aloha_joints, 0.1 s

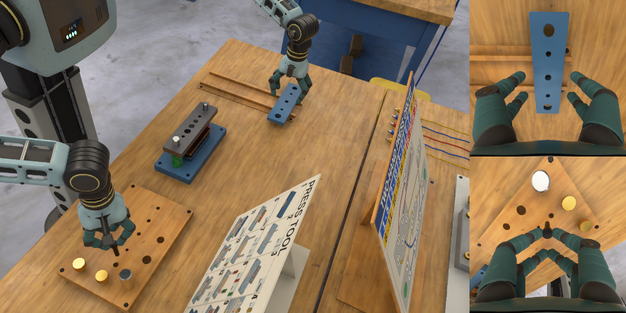R joints 106 75 -118 109 -90 76 -15, 434 -357 93, 0 0 -100, -67 -75 0, 11, tips 19 -14 130, 19 13 131, -19 6 128, -19 -6 128. L joints 89 39 -107 61 -82 74 21, 587 312 63, 0 0 -100, 100 1 0, 66, tips 19 41 131, 19 -41 131, -19 -41 131, -19 41 131. Torso joints 746. Camera 791 -629 803, -24 62 -74, 90 43 7
[1.561, 0.688, -1.874, 1.065, -1.427, 1.295, 0.366, 0.59, 0.019, 0.041, 0.131, 0.019, -0.041, 0.131, -0.019, -0.041, 0.131, -0.019, 0.041, 0.131, 1.846, 1.301, -2.067, 1.896, -1.578, 1.323, -0.264, 0.10, 0.019, -0.014, 0.130, 0.019, 0.013, 0.131, -0.019, 0.006, 0.128, -0.019, -0.006, 0.128, 0.746]

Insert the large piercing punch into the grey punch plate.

[1.562, 0.688, -1.874, 1.064, -1.426, 1.296, 0.365, 0.59, 0.019, 0.041, 0.131, 0.019, -0.042, 0.131, -0.019, -0.042, 0.131, -0.019, 0.041, 0.131, 1.915, 1.215, -2.069, 2.007, -1.539, 1.360, -0.087, 0.00, 0.019, -0.006, 0.128, 0.019, 0.001, 0.125, -0.019, 0.001, 0.126, -0.019, -0.001, 0.126, 0.745]
